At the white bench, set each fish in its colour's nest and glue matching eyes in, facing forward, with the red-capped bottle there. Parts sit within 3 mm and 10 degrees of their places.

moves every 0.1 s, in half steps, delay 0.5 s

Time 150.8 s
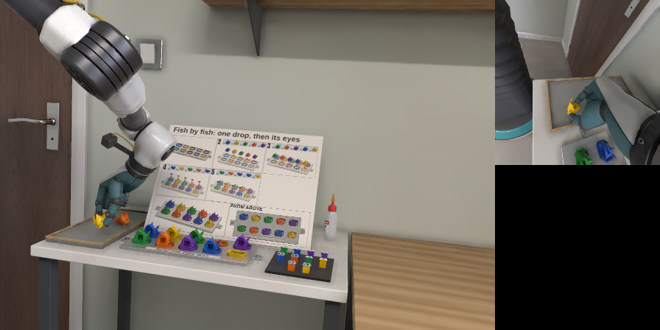C507 R422566505481595474432507573011t515529624i516564626m507544564r490541557l478541552e442481432

R559490499479552472500
R558492496484552471500
R558494496486554472500
R560496493489554474500
R560496493494556473500
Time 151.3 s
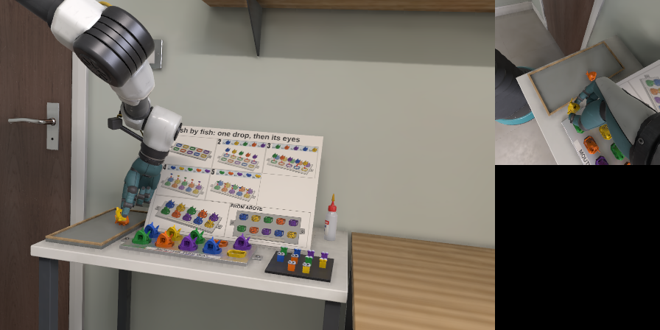C507 R434562504484588455467538586011t515529624i515564625m507545563r490542556l478542551e446476433

R560496491496556472500
R560496491499554471500
R559498488504554471500
R560498486505554472500
R561498485510556472500
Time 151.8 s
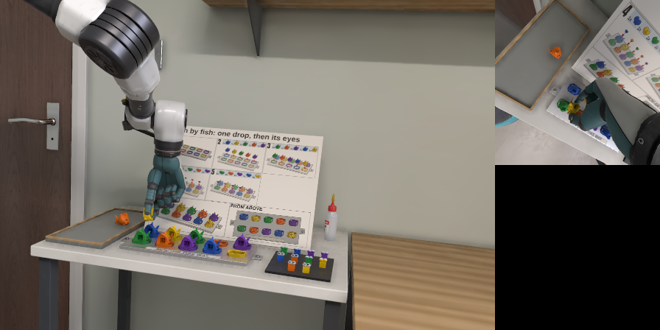C507 R450561503482585451519552583011t515529624i515564625m507545563r489542556l478542551e448473433

R561496485514554471500
R560496482518552473500
R561496480520552474500
R558496477524552475500
R556498471527550477500
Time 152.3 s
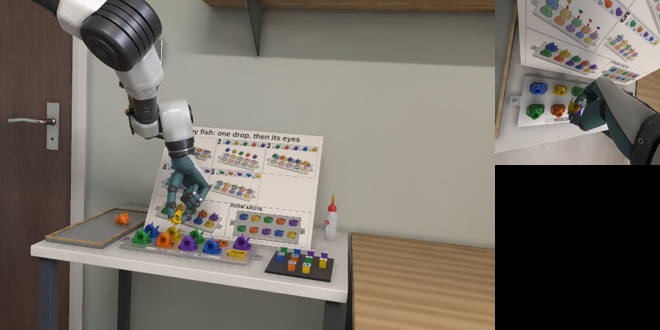C507 R466561501481590460566541563011t515529624i515564625m507545563r489542556l478542551e449470432

R554498471531546478500
R551500467534546482500
R542504468536544487500
R536508465538542492500
R530514469536536496500
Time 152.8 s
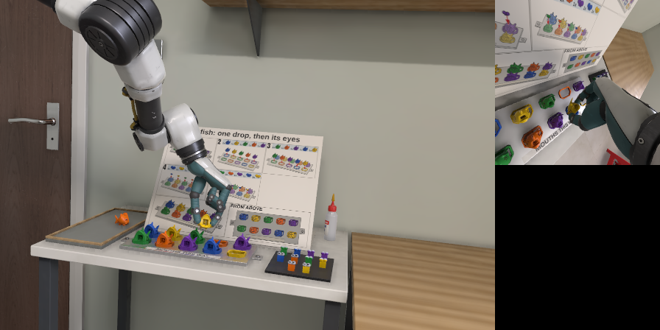C507 R482561497489598482595515528011t515529624i515564625m507545563r489542556l478542551e449468429

R521520476529528497500
R511524485520520500500
R503522493511510500500
R500514500
hold
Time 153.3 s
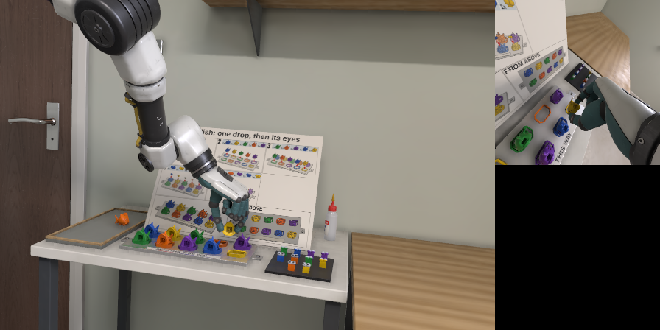C507 R495563490502599514600499491011t515529624i515564625m507545563r489542556l478542551e449465425

hold
hold
hold
hold
R497494501
